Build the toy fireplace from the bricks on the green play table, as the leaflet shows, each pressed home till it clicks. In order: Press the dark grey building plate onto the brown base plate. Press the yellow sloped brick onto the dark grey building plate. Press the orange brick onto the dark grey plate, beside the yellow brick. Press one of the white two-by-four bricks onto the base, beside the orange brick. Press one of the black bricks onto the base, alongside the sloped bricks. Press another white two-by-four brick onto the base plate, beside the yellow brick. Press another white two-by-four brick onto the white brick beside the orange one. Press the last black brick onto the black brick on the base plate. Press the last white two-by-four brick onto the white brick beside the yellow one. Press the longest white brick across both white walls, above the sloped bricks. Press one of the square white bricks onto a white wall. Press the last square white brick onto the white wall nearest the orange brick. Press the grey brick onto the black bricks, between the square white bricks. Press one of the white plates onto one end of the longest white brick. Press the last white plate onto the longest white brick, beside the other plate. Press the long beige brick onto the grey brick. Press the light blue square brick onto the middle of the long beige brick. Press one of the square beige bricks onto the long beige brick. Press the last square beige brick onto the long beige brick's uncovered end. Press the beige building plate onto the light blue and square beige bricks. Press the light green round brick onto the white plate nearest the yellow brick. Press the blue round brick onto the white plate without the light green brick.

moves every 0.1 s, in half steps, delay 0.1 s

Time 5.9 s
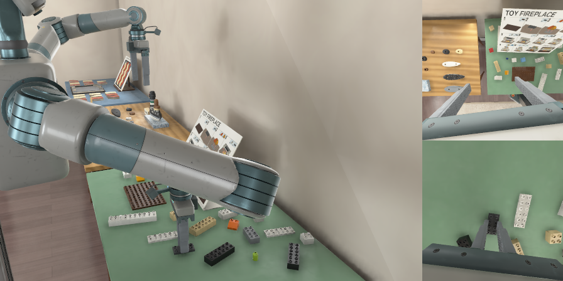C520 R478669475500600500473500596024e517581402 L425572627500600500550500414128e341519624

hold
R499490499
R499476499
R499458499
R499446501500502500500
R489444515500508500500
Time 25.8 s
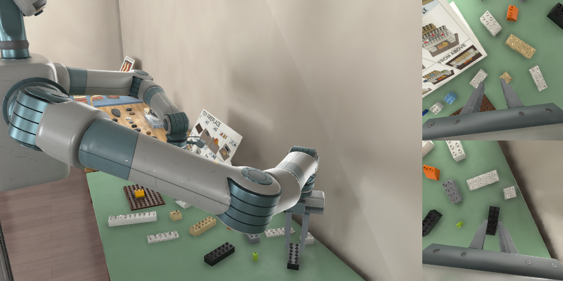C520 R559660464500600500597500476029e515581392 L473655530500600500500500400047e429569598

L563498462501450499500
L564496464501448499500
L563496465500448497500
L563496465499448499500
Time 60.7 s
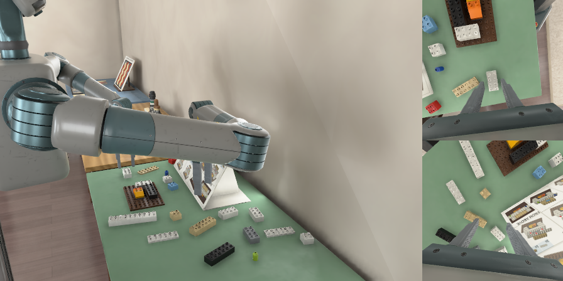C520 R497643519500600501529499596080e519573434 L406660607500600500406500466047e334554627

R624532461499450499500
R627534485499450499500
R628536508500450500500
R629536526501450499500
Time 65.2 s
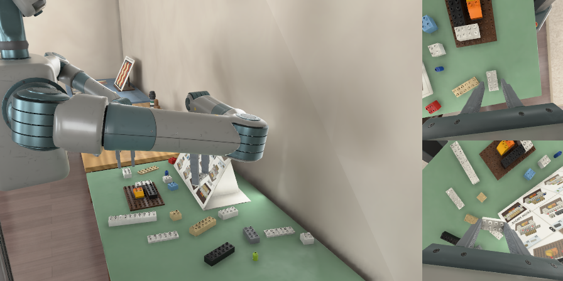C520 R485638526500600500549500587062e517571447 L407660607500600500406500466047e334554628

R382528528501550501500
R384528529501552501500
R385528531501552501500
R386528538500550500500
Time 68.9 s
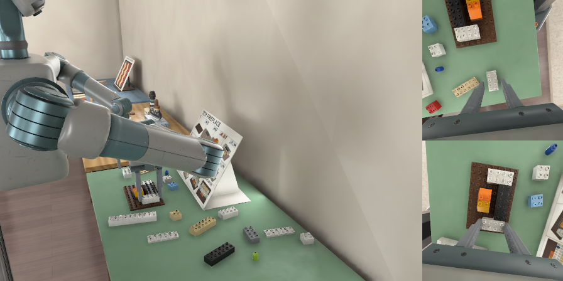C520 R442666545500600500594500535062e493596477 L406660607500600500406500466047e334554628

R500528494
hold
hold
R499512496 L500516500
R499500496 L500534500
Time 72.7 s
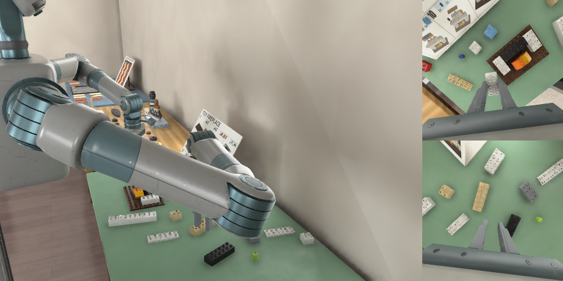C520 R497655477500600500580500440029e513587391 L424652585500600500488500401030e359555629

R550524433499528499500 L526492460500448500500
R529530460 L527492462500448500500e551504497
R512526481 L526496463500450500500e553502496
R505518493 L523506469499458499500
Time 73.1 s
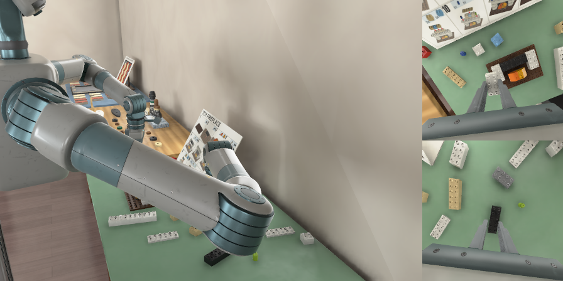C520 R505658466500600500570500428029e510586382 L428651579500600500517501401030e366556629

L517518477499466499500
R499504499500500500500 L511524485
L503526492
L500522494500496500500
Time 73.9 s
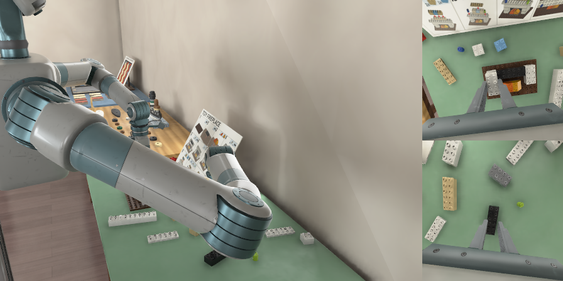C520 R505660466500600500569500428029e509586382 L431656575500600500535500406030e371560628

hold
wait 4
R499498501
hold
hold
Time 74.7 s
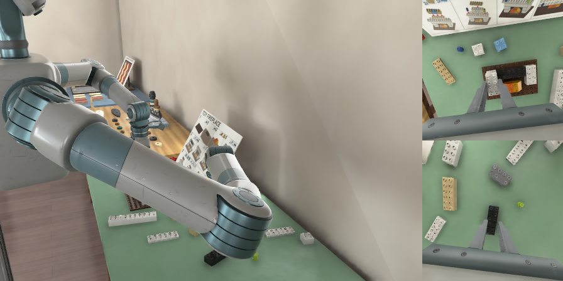C520 R505660466500600500569500428029e509586382 L431657575500600500535500406030e371561628

hold
L497510500
L496520498
L496524498
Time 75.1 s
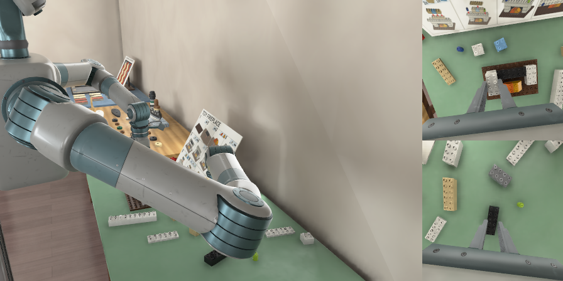C520 R505660466500600500569500428029e509586382 L431658575500600500535500406030e371561628

L497520497
L497512500
L497504503
L496500498
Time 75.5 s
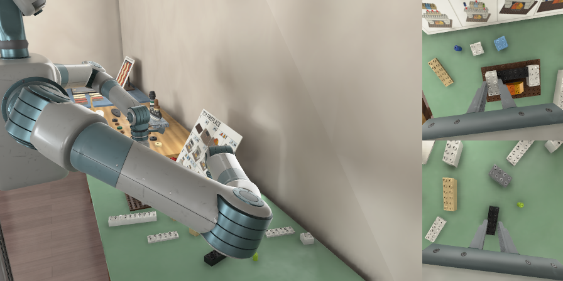C520 R505660466500600500569500428029e509586382 L431661575500600500535500406030e371563628

L496500496
L500500494
L504500496
L503500500
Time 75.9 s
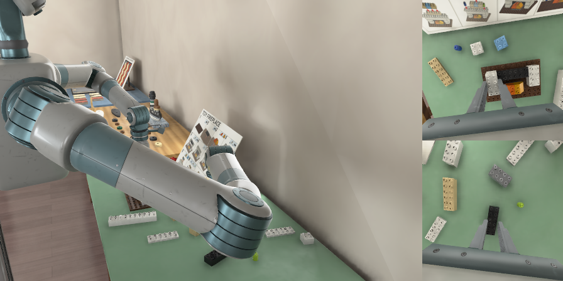C520 R505660466500600500569500428029e509586382 L431661575500600500535500406030e372563628

L498502504
L497508503
L497516500
L496522498
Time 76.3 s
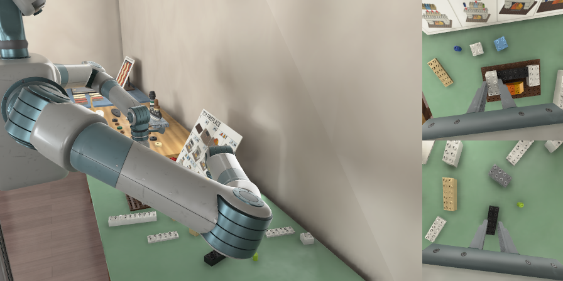C520 R505660466500600500569500428029e509586382 L431661575500600500535500406030e371563628

L496528498
R499500501 L497528500
hold
hold
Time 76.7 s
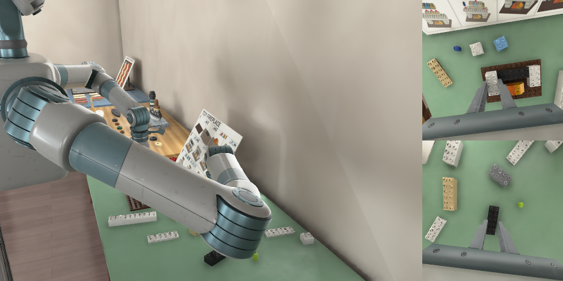C520 R505660466500600500569500428029e509587382 L431662575500600500535500406030e372564627

hold
R500504503 L496510498
R500508506500502500500 L496500498
R498512504 L496498498
R497514503
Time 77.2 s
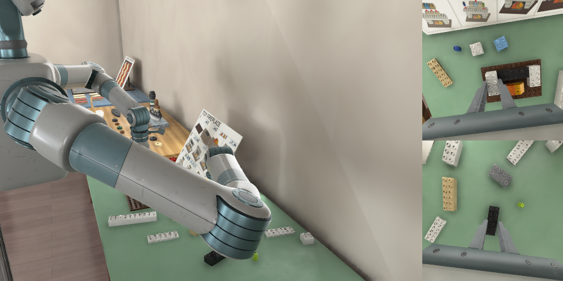C520 R505662467500600500569500428029e509587382 L431662575500600500535500406030e372564627

R497520500
R497524500
R499520499
hold
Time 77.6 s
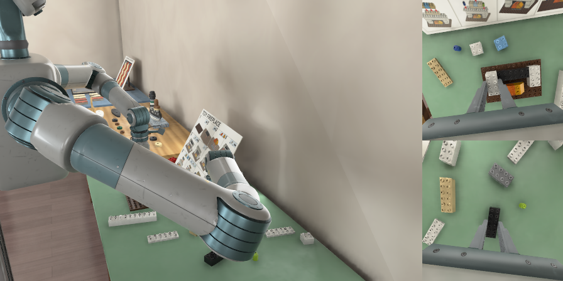C520 R505665467500600500569500427029e509589383 L431662575500600500535500406030e371564627

R499504499
R499502499500500500471 L499498499500500500510
L499498499500500500507
hold
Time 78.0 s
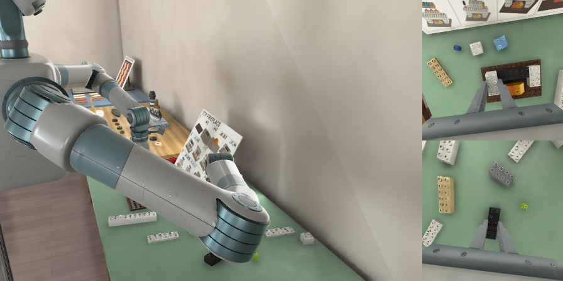C520 R505666467500600500569500427024e509589383 L431662575500600500535500406040e372564627

hold
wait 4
L499500501
hold
hold
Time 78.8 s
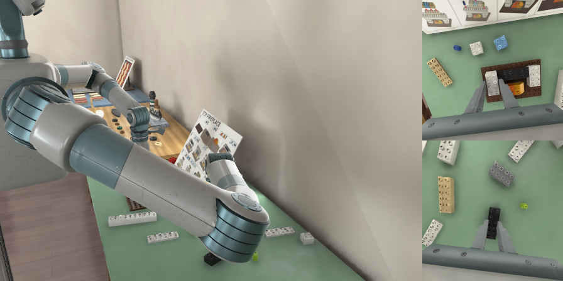C520 R505666467500600500569500427024e509589383 L431662575500600500535500406037e371564627

hold
R499490499 L500486500
R499478499 L500474500
R499458499 L499466499e500478503
R497444503500498500500 L496464498
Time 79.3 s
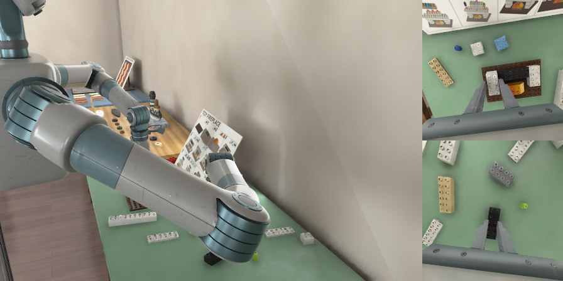C520 R505664467500600500569500427024e509588383 L431660575500600500535500406037e371562628

R485442516500494500500 L483462505500502500500
R473444535500486500500 L465464515500504500500
R451458565500476500500e526496579 L437472532500506500500
R433470593500466500500 L411484545500510500510
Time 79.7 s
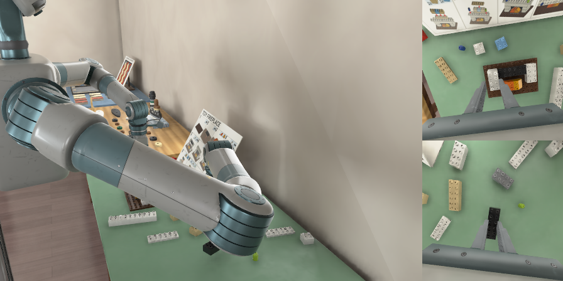C520 R503655470500600500572500430024e512586387 L428654576500600500534500406037e365559629

R421480609500462500500 L395494554500512500500
R416482616500458500500 L388500558500514500500
R415484617500458500500 L387500556500514500500
R415484617500456500500 L391504555500512500500
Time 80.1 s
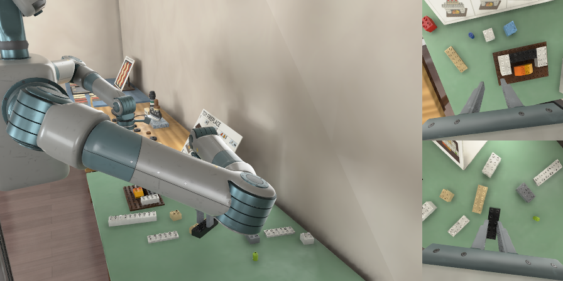C520 R493652485500600500583500444024e515588403 L414653584500600500529500404047e348557629

R416486619500458500500 L411514542501510501500
R413486619501458501500 L436524528
R415486617503458500500 L462522515501504501500
R415484617503456500500
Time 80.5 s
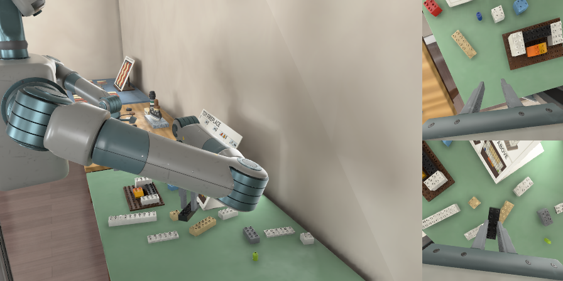C520 R478650506500600499595500468024e514590434 L399655592500600500522500403047e327557626

R415484617503456500500
R415486617501456499500
R415486617501458499500
R415484617503458500500
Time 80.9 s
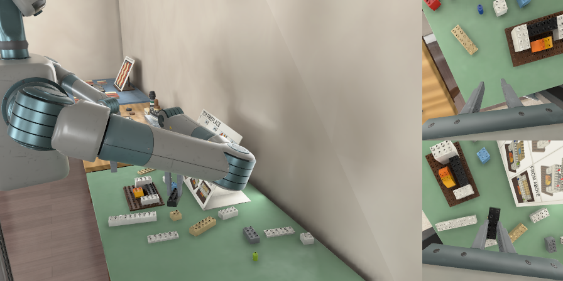C520 R465648526500600499600500492024e508589457 L397657593500600500522500402047e326557625

R415484617501458501500
R413484616501456501500
R415484617503456500500
R416486613503458500500
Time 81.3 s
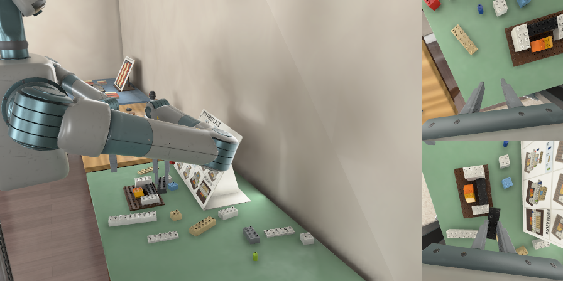C520 R452646545500600499599500515024e498586478 L397657593500600500522500402047e326557625

R430500593503466500500
R450516567501476499500
R471524537501486499500
R486526518
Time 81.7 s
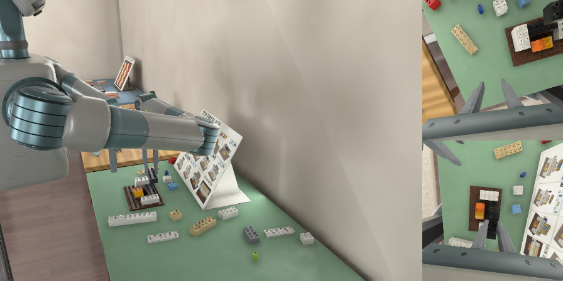C520 R441647559500600499594500533024e488584490 L397657593500600500522500402047e326557625

R496522504
R499518499
R499512499
R499508499
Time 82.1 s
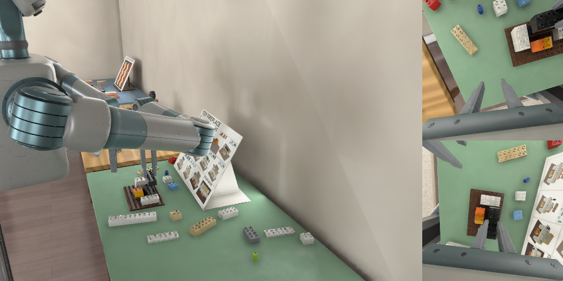C520 R440650561500600500594500535024e487586490 L397657593500600500522500402047e326557625

hold
hold
hold
hold
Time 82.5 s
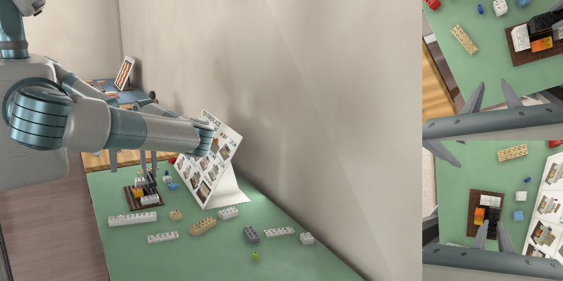C520 R440651561500600500594500535024e487586490 L397657593500600500522500402047e326557625

hold
L500498497
R500498494
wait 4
R499506496 L500498497
R499514496
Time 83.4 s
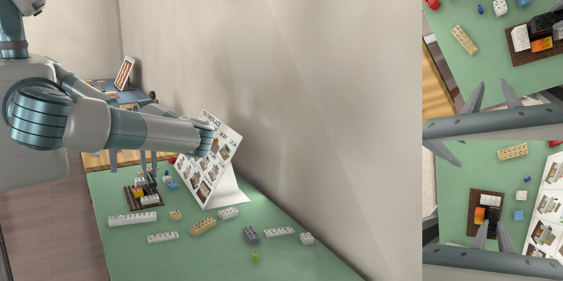C520 R440651561500600500594500535024e487586490 L397657593500600500522500402047e326557626

R499528496
R500534497
R499534499
R499526499
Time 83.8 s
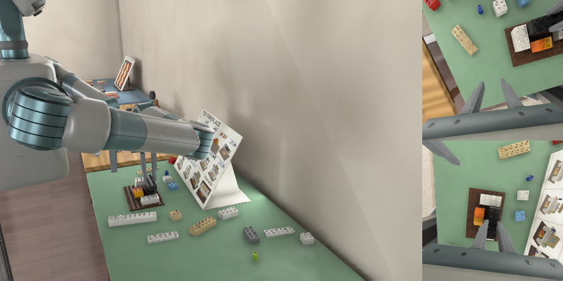C520 R440656560500600500594500535024e487589489 L397657593500600500522500402047e326557626

R496514501
R497504503
R496500498
R497500494
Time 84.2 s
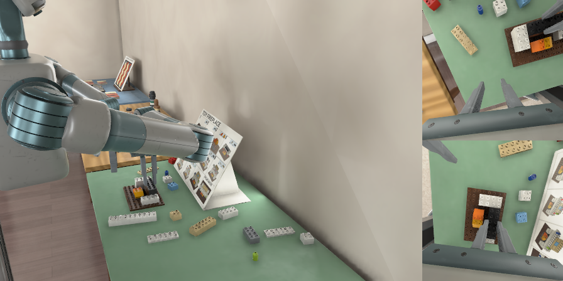C520 R440658561500600500594500535024e486590490 L397657593500600500522500402047e326557626

R502498493
R506498495
R503500500
R498502504
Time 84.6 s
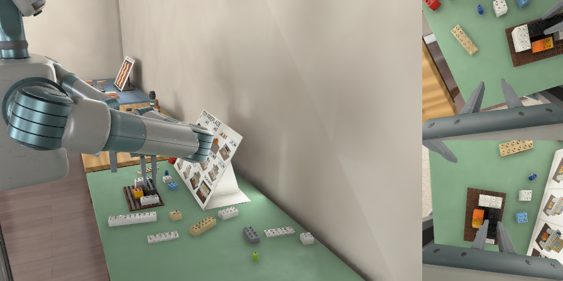C520 R440658560500600500594500535024e486590489 L397657593500600500522500402047e326557626

R497512503
R497522497
R499532496
R499540496
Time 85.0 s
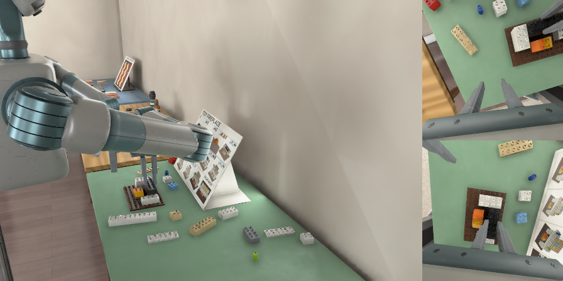C520 R440659561501600500594499535024e486590490 L397657592500600500522500402047e327557626

R499540496
hold
hold
L500498500
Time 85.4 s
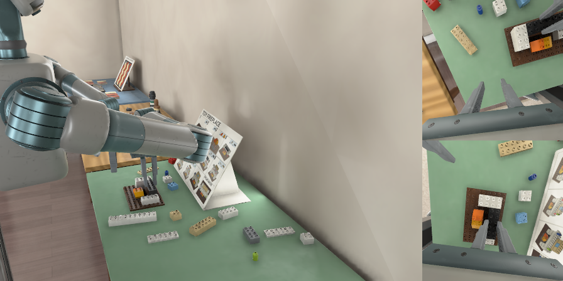C520 R440659561501600500594499535024e486590490 L397657592500600500522500402047e327557626

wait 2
R497516494
R497500494
R497496494
R497496494499500501513
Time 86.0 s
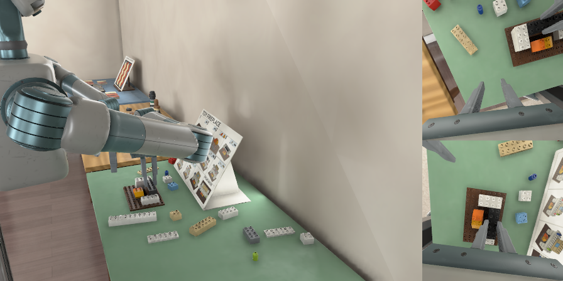C520 R440659561501600500594499535024e486590489 L397657593500600500522500402047e326557626

hold
hold
hold
R500496497
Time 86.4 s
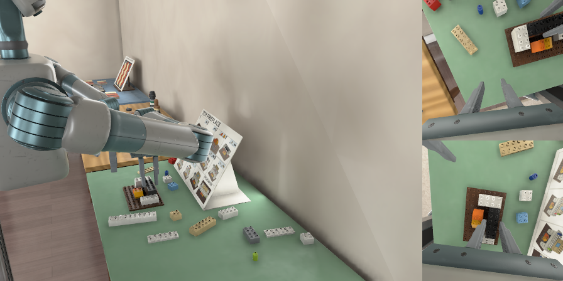C520 R440659561500600500594500535037e486590489 L397656593500600500522500402047e326557626

R500486497
R502474496
R516460485
R536452468500498500500
R565454447500496500500
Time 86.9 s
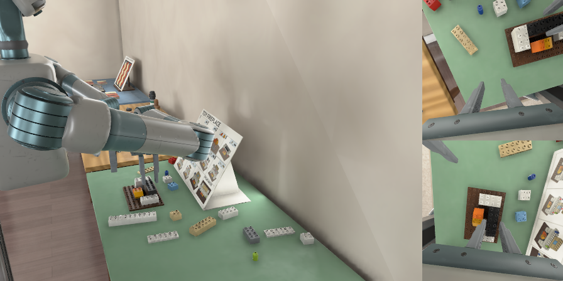C520 R441655560500600499594500535037e489587488 L397657593500600500522500402047e326557626

R592462425500494500540
R606468412500492500540
R612470407500492500537
R614470405500492500500
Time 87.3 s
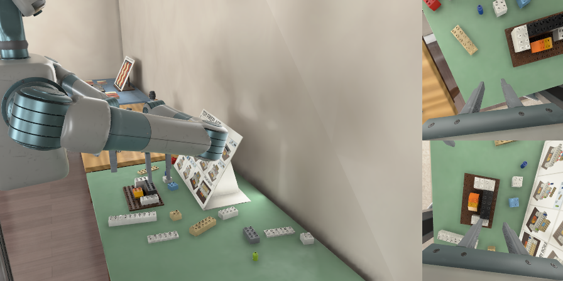C520 R455649549500600500593500538080e501583474 L397657593500600500522500402047e326557626

R614472405500492500500
R615472407500492500500
R617472408500492500500
R621472413499492501500
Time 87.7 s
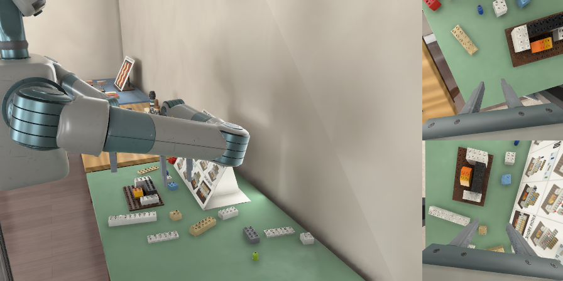C520 R473645534500600501591500542080e512579455 L397657593500600500522500402047e326557625

R624478423497492500500
R628498441497492500500
R629526461499492499500
R627554482500494500500
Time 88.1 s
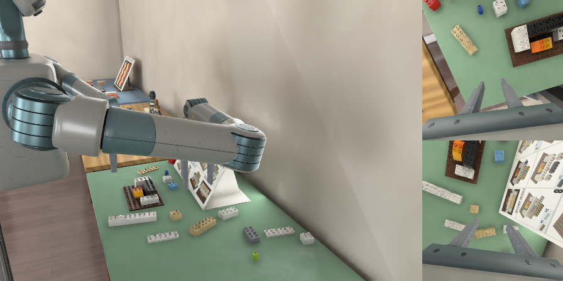C520 R493643523500600500589500546080e518575440 L397657593500600500522500402047e326557625

R619574495500494500500
R593578502
R565572503500496497500
R534556502
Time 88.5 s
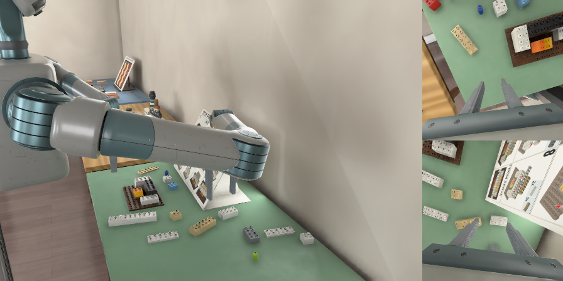C520 R511653522499600499587501549080e517580438 L397657593500600500522500402047e326557625

R514540501
R506522500
hold
R500504497 L500498497
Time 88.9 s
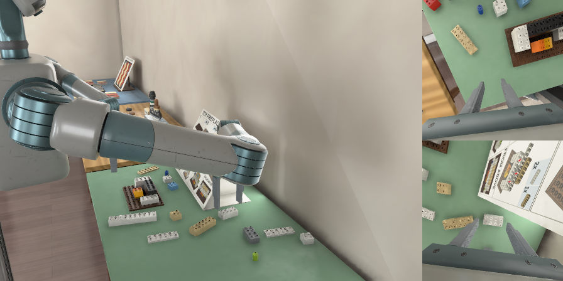C520 R514660522500600499587500550080e516582438 L397657593500600500522500402047e326557625

hold
hold
hold
R499516499
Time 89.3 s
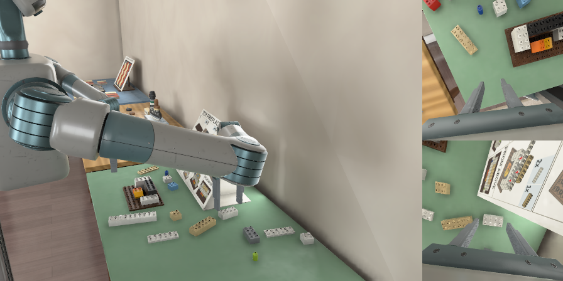C520 R514660522500600500587500550080e516582438 L397657593500600500522500402047e326557625

R499534501
R499544501
R499540499
R500526497
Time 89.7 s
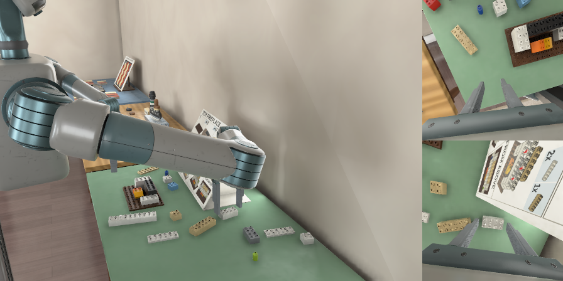C520 R514666523500600499587500550080e515585439 L397657593500600500522500402047e326557625

hold
R500504497
R499500499503500500460
R499500499501500501460
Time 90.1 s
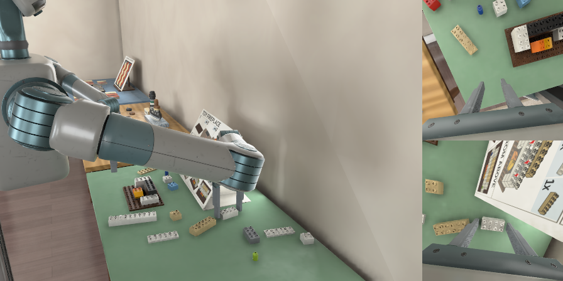C520 R514668523500600500587500550080e515586439 L397657593500600500522500402047e326557625

R499498499500500500460
R500498497500500500490
R500496497500500500490
R500488497500500500490
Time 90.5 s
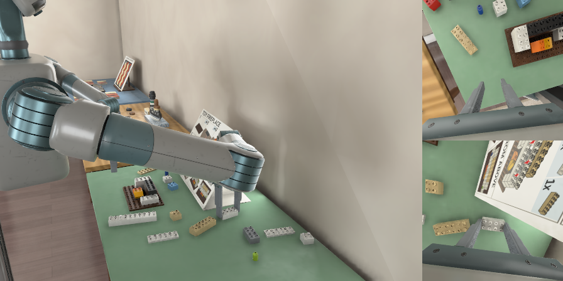C520 R514668523500600500587500550062e515586439 L397657593500600500522500402047e326557625

R499476499
R499460499
R497446497
R488432495
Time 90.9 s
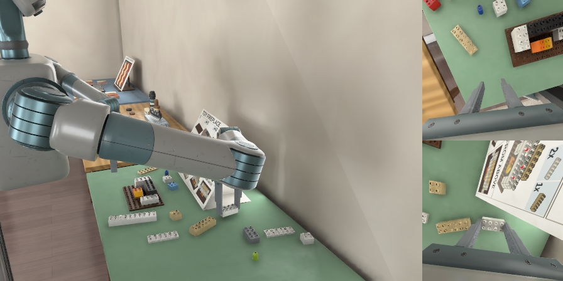C520 R514663523500600500587500550062e516584438 L397657593500600500522500402047e326557625

R471422491
R438418488500504500500
R404420489500506500500
R380430495500508500500
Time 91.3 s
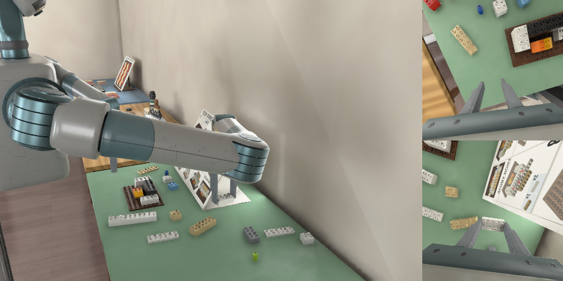C520 R506651522500600500588499548062e517578437 L397657593500600500522500402047e326557625

R365446506499508501500
R357470518499508501500
R354488527499508501500
R352500534499508501500
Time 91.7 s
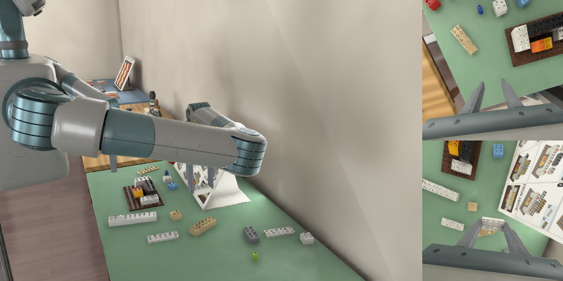C520 R488645524501600500589499545062e517578442 L397657593500600500522500402047e326557625

R352504539501510501500
R355504545501510501500
R357504551501510501500
R362504562501508501500
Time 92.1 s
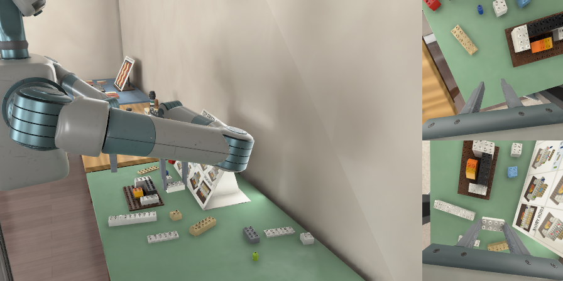C520 R462646532500600500592500539062e509583461 L397657593500600500522500402047e326557626

R373508571501508501500
R398518566
R428528552500506500500
R459530529
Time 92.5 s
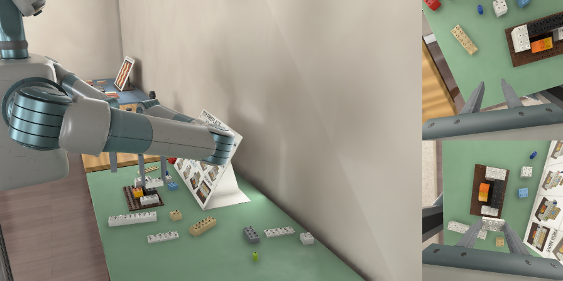C520 R445648542500600499593500536062e498586477 L397657593500600500522500402047e326557626

R480528513
R493522504
R497518500503500500500
R499512499
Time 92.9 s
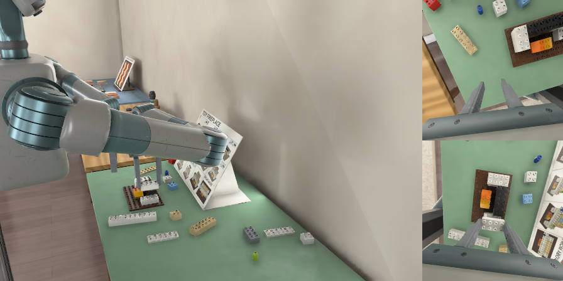C520 R442653544500600500594500535062e496589479 L398657593500600500522500402047e326557626

R500508497
R500504497
hold
hold
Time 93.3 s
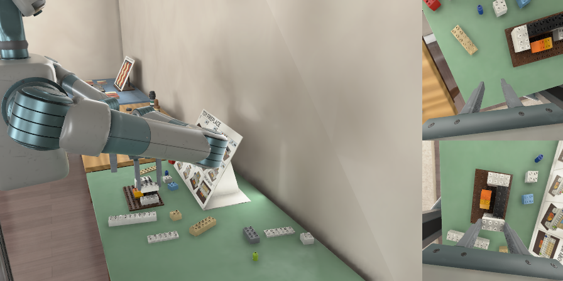C520 R442654544500600500594500535062e496590478 L397657593500600500522500402047e326557626

hold
R497506497
R496516496
R496528496
R497536497
